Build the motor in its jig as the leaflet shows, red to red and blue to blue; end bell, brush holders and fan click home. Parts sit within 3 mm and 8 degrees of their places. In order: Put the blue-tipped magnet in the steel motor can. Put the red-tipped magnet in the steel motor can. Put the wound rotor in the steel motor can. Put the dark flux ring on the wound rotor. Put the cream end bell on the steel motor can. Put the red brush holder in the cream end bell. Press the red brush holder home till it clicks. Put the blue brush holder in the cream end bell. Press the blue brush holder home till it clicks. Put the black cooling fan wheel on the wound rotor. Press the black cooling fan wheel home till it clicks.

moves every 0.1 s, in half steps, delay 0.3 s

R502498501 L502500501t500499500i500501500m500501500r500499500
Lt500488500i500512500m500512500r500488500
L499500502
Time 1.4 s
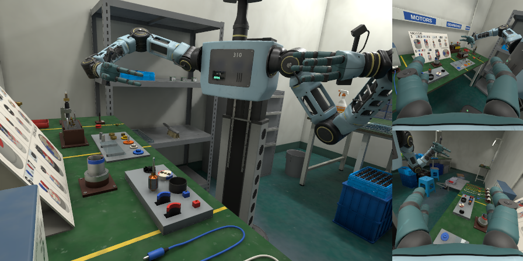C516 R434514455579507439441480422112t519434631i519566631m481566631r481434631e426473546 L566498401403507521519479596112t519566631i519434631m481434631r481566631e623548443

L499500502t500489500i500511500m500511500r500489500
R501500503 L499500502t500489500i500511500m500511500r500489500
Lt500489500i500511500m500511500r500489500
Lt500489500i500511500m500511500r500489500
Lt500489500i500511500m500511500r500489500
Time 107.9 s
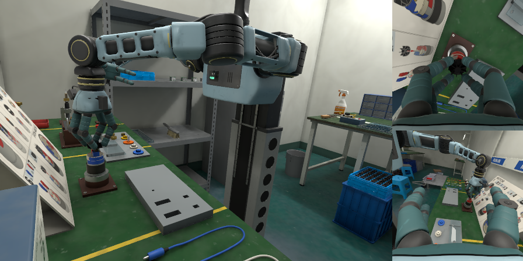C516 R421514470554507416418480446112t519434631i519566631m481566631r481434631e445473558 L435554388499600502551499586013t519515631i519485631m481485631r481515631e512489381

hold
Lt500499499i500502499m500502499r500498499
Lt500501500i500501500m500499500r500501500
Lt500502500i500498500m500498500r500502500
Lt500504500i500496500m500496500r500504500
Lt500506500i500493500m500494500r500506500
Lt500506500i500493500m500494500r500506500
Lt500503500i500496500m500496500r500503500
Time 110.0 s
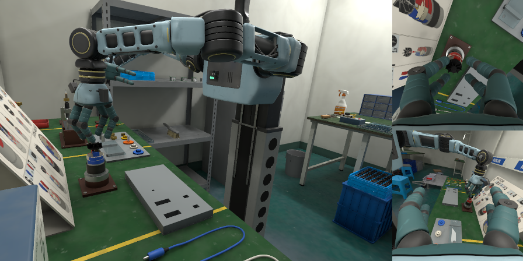C516 R421514470554507416418480446112t519434631i519566631m481566631r481434631e445473558 L434550392499600502551499586028t519522631i519478631m481478631r481522631e511487382

L503504504
L504508502
L503514499
L503518499
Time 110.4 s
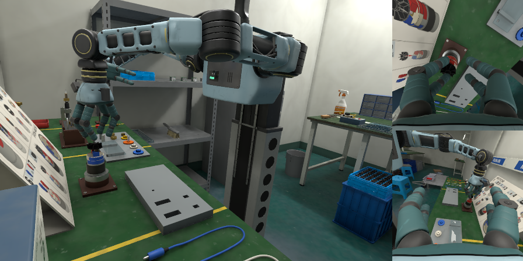C516 R421514470554507416418480446112t519434631i519566631m481566631r481434631e445473558 L434550395499600502551499586028t519522631i519478631m481478631r481522631e511487383

L503522499
L504524500
L504528500
L504528500m500499502
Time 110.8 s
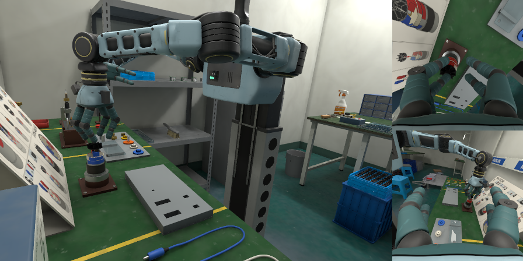C516 R421514470554507416418480446112t519434631i519566631m481566631r481434631e445473558 L434552395499600501551500586028t519522631i519478631m481478630r481522631e510488383

Lm500499503
L504526500m500499504
Lm500499505
Lm500498505
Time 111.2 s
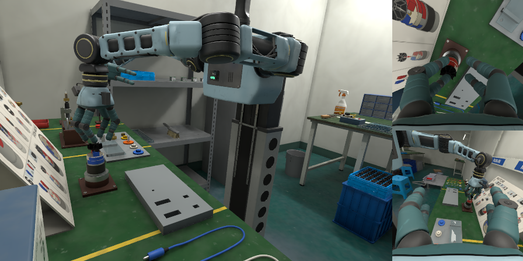C516 R421514470554507416418480446112t519434631i519566631m481566631r481434631e444473558 L434552395498600499551502586028t519522631i519478631m481479628r481522631e510488384

Lm500498505
Lm500497505
Lm500496505
Lm500496505
L504524502m500496505
L504518502m500495505
L506506501m500495505
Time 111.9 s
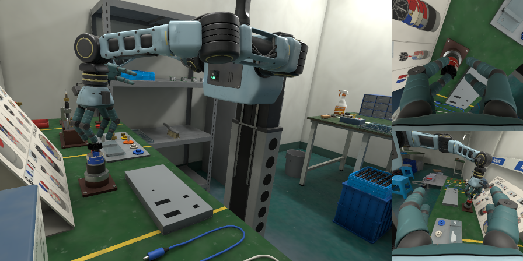C516 R421514471554507416418480446112t519434631i519566631m481566631r481434631e444473558 L434552394498600498551502586028t519522631i519478631m481480630r481522631e510488384

L506488501509498500500
L513464500510492503500m500494503
L527438501510484510500
L552420501510470519500m500500498
L579422501512452529500m500503497
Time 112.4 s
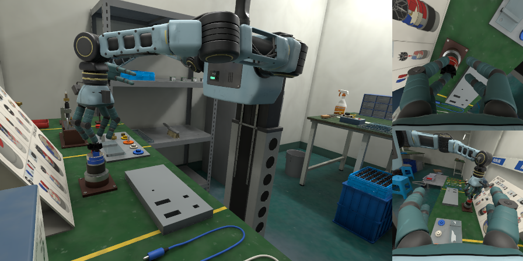C516 R421514470554507416418480446112t519434631i519566631m481566631r481434631e444473558 L434551395499600500550501586028t519522631i519478631m481477634r481522631e511487383

L603438503513434539500m500503497e639454402
L620458505511422547500m500502498
L624476510508420549500
L616488512505426546500
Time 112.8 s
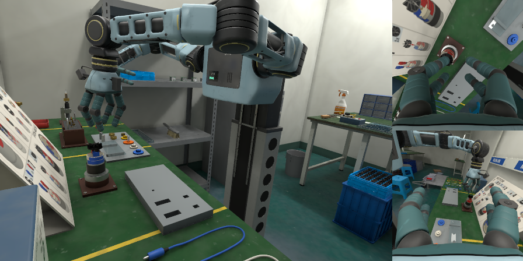C516 R421514470554507416418480446112t519434631i519566631m481566631r481434631e445473558 L442539395486599504533501595028t519522631i519478631m481477633r481522631e527479369

L594494512502440538500
L567498511501456528500
L540500506499472518500
L521502502
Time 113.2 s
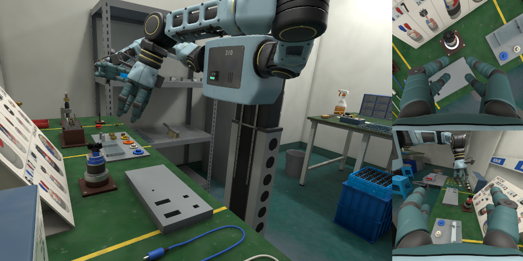C516 R421514470554507416418480446112t519434631i519566631m481566631r481434631e445473558 L460535396459591494489501599028t519522631i519478631m481478631r481522631e550476359

hold
L504500500
hold
hold
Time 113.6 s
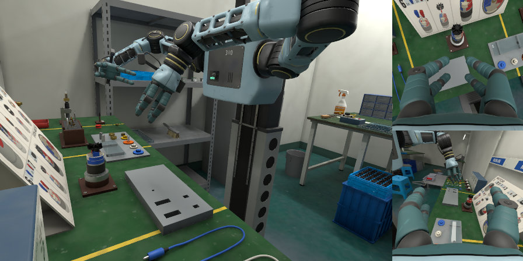C516 R421514470554507416418480446112t519434631i519566631m481566631r481434631e445473558 L467535396451586487473499596028t519522631i519478631m481478631r481522631e554476358

hold
hold
hold
hold
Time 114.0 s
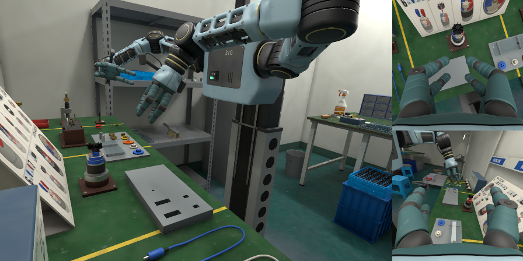C516 R421514470554507416418480446112t519434631i519566631m481566631r481434631e445473558 L467535397452586487473500596028t519522631i519478631m481478631r481522631e554476358

hold
hold
hold
hold
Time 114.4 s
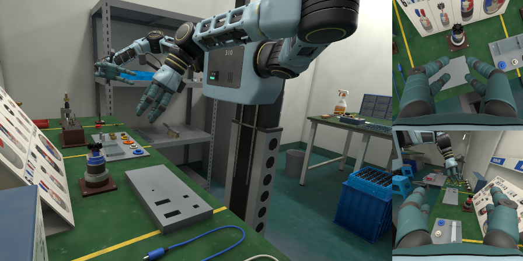C516 R421514470554507416418480446112t519434631i519566631m481566631r481434631e445473558 L467535397452586487473500596028t519522631i519478631m481478631r481522631e554476358

done
